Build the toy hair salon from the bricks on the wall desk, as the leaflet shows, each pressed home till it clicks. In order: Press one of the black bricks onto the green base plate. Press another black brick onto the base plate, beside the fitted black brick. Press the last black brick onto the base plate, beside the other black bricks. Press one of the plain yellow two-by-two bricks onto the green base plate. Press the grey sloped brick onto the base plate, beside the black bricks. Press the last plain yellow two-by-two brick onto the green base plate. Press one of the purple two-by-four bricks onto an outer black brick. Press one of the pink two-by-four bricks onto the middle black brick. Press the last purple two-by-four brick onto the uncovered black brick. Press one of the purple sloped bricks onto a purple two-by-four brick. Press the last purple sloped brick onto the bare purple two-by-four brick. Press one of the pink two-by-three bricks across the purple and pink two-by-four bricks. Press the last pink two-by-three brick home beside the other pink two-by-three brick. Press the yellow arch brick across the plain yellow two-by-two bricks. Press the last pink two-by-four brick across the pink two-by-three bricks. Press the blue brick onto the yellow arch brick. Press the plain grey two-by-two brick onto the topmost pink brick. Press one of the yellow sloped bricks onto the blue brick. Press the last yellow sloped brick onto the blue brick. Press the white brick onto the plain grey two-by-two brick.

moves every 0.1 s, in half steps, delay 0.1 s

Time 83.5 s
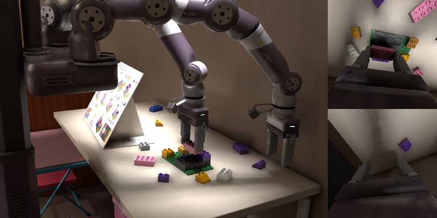C516 R584609494500600500478500598072e532504489 L521607510500600500450500587063e478498531

hold
L497498501
hold
R496498503 L495498502
hold
hold
R497496501
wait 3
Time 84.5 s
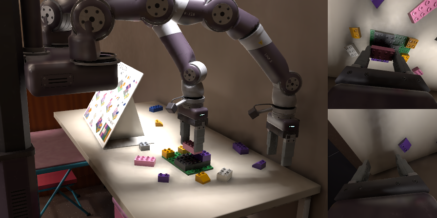C516 R584609494500600500478500598072e532505489 L521607510500600500450500587063e478498531

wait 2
L496506503
L496516503
L499520502
L499518502
L499516502
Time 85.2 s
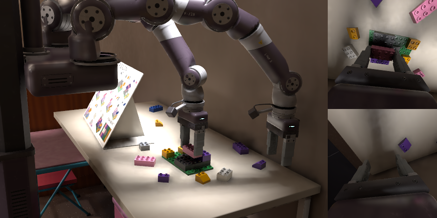C516 R584609494500600500478500598072e532505489 L521611511500600500450500587063e478501531

L498514504
L499510502
L497508501
L497504501
L497504501
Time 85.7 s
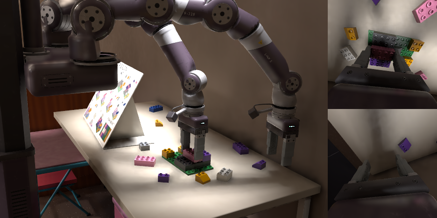C516 R584609494500600500478500598072e532504489 L521614511500600500450500587063e479505531

L497504501
hold
hold
L496510503
L496518503
L496522503
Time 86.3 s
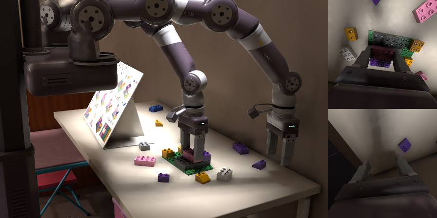C516 R584609494500600500478500598072e532505489 L521614511500600500450500587063e479505531

L496524503
hold
hold
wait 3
L496510503
L496502503500500500510
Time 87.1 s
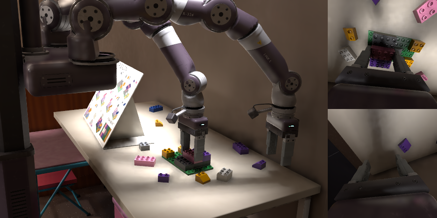C516 R584609494500600500478500598072e532505489 L521615511500600500450500587063e479506531

L496500503
hold
hold
L496492500
L496478500
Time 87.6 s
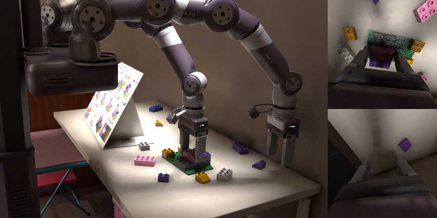C516 R584609494500600500478500598072e532504489 L521615511500600500450500587073e479506531

L497462501500500500495
L498454508
L496456520
L494468542
R495498504500500500514 L490484565499502502500
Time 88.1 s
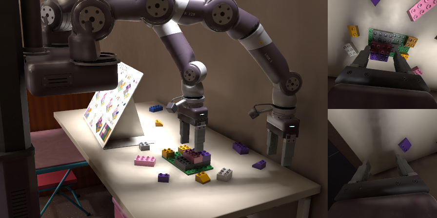C516 R584609494500600500478500598072e532504489 L521606513500600500450500587068e478497533

R488498518 L487494588499504502500
R479500539501500498500 L484498602500506500500
R467500562 L483500609503506499500
R458502579499500497500 L483500609502504501500
R454502586 L482498610502506501500
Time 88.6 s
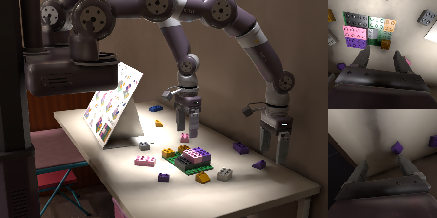C516 R580609502500600500478500598086e531502494 L518604536500600500454500589068e480489546

R456502587502500496500 L482498610503506499500
R457502586503500495500 L482500610503506499500
R456502587503500495500 L479500611502506501500
R464500589504500493500 L480498610500506500500
R471502589504500493500 L479498611500508500500
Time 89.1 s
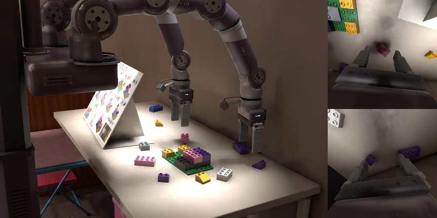C516 R568610526505600501479500598086e526498510 L513604566500600500459500591068e480485566

R489500576503500495500 L477500610503508499500
R504500556502500496500 L477500610503506499500
R509498534502500496500 L476498609502508501500
R505500516 L474498608502508501500
R502502505 L475500607503508499500
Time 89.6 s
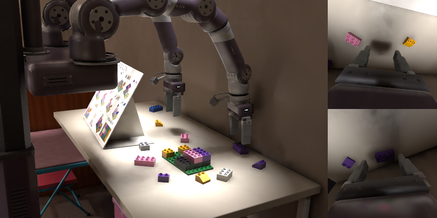C516 R566611544509600502479500598086e522500520 L508604596500600499465501594068e476485587

R500502500 L473498610503510499500
L469498608502510501500
L468498607502510501500
L466498606502510501500
L465500604502508501500
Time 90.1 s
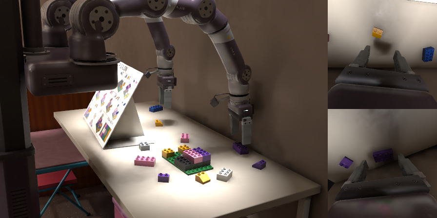C516 R567612544510599503479500598086e522501520 L500604625500600499474501596068e469487606

L462498605503508499500
L458498604503508499500
L455498601504506502500
L453498602
L447498599
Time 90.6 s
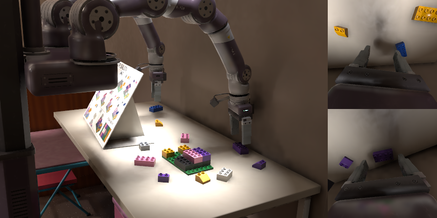C516 R567612544510599503479499598086e522501520 L491604651500600499480501598068e459493621

L441500593
L431504586503496499500
L423506577502490501500
L412510562502486501500
L402512543502484501500
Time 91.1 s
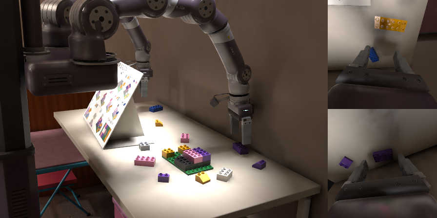C516 R567612544510599503479500598086e522501520 L473606678500600499478501597068e447501633

L394514520502480501500
L394514498502480501500
L404510480502482501500
R499500497 L415508468500482500500
L436508468500486500500
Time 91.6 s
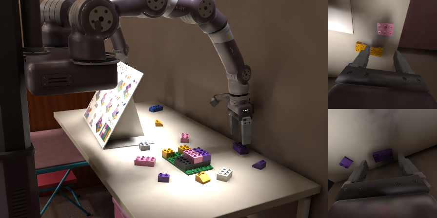C516 R567612545510599503479500598086e522501520 L446610682500600500462500592068e431499638

L456506472500492500500
L479504484499496502500
L492504494
hold
hold
